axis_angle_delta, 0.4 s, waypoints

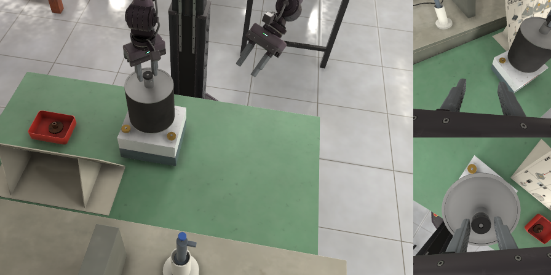R 500 -1 1110, 0 0 -100, 67 -74 0, 38. L 422 291 1127, 61 -43 -66, -58 -81 -1, 51. Base. Camera 1376 309 2025, -59 -8 -80, -18 98 4

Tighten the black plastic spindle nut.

right position: 0.1 0.0 0.0; rotation: 0.00 0.00 1.00 50.5
left position: 0.0 0.0 0.0; rotation: -0.41 -0.90 -0.12 0.8
base: 0.0 0.0 0.0
